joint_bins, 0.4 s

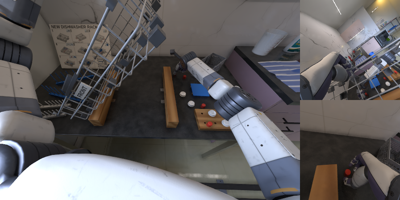R joints 75 -1 -72 36 45 -51 64, 796 19 29, 9 33 -94, 97 -26 0, 24, tips 15 20 124, 15 74 126, 6 43 74, -10 40 66, -22 39 59. L joints 101 55 -59 84 139 -69 -35, 527 188 478, 16 -59 -79, -20 77 -61, 0, tips 15 -43 123, 23 -48 125, 6 -45 122, -10 -43 56, -22 -42 51. Torso joints 569. Base. Camera 124 22 513, 59 17 -79, 28 -96 0

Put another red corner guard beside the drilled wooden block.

126 127 128 126 126 131 128 64 128 128 128 128 128 128 128 128 128 128 128 128 128 128 128 128 128 128 128 128 128 128 0 128 128 128 128 128 128 128 128 128 128 128 128 128 128 128 128 128 128 128
